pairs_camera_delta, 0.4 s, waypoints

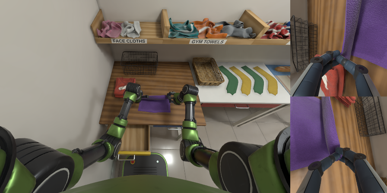R 195 -1 909, -37 -16 92, 8 -99 -14, 0, tips 0 -3 144, 12 1 146, -12 5 147. L -38 -13 916, 16 -16 97, -1 99 16, 0, tips 0 1 144, 12 -5 148, -12 -3 145. Base. Head 0 57. Camera 1639, 0 -54 -84

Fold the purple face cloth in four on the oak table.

R: position x=+0 y=+52 z=-1 rotation rx=+0.8 ry=+0.7 rz=-10.4 thumb thumb_x=+0 thumb_y=+28 thumb_z=-19 index index_x=+0 index_y=-22 index_z=-13 middle middle_x=+0 middle_y=-24 middle_z=-13 | L: position x=-1 y=+53 z=-1 rotation rx=+0.6 ry=-0.1 rz=+0.0 thumb thumb_x=+0 thumb_y=-10 thumb_z=-6 index index_x=+0 index_y=+14 index_z=-7 middle middle_x=+0 middle_y=+7 middle_z=-3 | base forward=+0 left=+0 turn_left=+0.0 | head pan=+0.0 tilt=-0.1
